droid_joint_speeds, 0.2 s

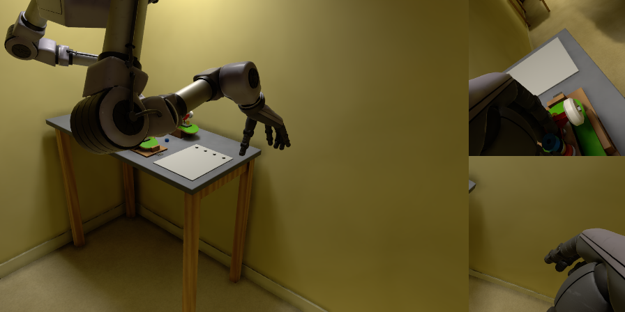R joints -36 30 139 10 -65 25, 307 -329 1006, 0 0 -100, 100 0 0, 96, tips 15 -12 123, 26 105 124, 5 106 125, -16 106 122, -40 102 103. L joints -33 37 119 63 -61 -62, 242 308 877, -1 1 -100, -38 93 1, 19, tips 14 -29 125, 22 -64 126, 5 -63 126, -12 -42 57, -28 -39 51. Torso joints 764. Base. Camera -280 -875 1348, 61 67 -43, 76 -64 8

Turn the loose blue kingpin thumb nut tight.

[0.00, 0.01, 0.00, 0.00, 0.00, 0.01, 0.00, 0.000, 0.000, 0.000, 0.000, 0.000, 0.000, 0.000, 0.000, 0.000, 0.000, 0.000, 0.000, 0.000, 0.000, 0.000, -0.45, -0.66, 0.23, -1.74, 0.85, 2.29, 0.77, 0.005, -0.005, 0.000, -0.005, 0.001, -0.001, 0.000, 0.000, 0.000, 0.000, 0.000, 0.015, 0.005, 0.005, 0.010, 0.000, 0.000, 0.000, 0.00]
